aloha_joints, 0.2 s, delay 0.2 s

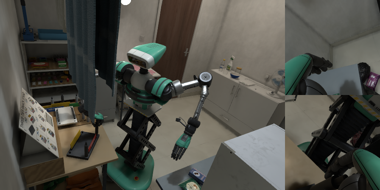R joints 88 33 -102 90 119 -91 -116, 373 -104 123, 0 -2 -100, -99 17 0, 17, tips 15 29 124, 25 60 126, 6 61 125, -10 43 56, -22 42 50. L joints 61 147 -99 135 113 -20 -32, 171 482 151, -5 0 -100, -100 -1 5, 96, tips 15 12 123, 21 -106 124, 4 -106 125, -13 -107 122, -28 -104 102. Torso joints 312. Base. Camera 1067 786 1014, -71 -52 -47, -64 76 13
[1.070, 2.563, -1.731, 2.364, 1.978, -0.348, -0.561, 1.00, 0.015, 0.012, 0.123, 0.021, -0.106, 0.124, 0.004, -0.106, 0.125, -0.013, -0.107, 0.122, -0.028, -0.104, 0.102, 1.544, 0.577, -1.786, 1.572, 2.081, -1.594, -2.023, 0.17, 0.015, 0.029, 0.124, 0.025, 0.060, 0.126, 0.006, 0.061, 0.125, -0.010, 0.043, 0.056, -0.022, 0.042, 0.050, 0.312, 0.000, 0.000, 0.000]

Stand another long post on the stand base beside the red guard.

[1.070, 2.564, -1.731, 2.366, 1.978, -0.348, -0.561, 1.00, 0.015, 0.012, 0.123, 0.021, -0.106, 0.124, 0.004, -0.106, 0.125, -0.013, -0.107, 0.122, -0.028, -0.104, 0.102, 1.514, 0.569, -1.793, 1.552, 2.059, -1.577, -2.040, 0.02, 0.017, 0.041, 0.121, 0.023, 0.052, 0.123, 0.006, 0.056, 0.123, -0.010, 0.043, 0.056, -0.021, 0.042, 0.050, 0.312, 0.000, 0.000, 0.000]
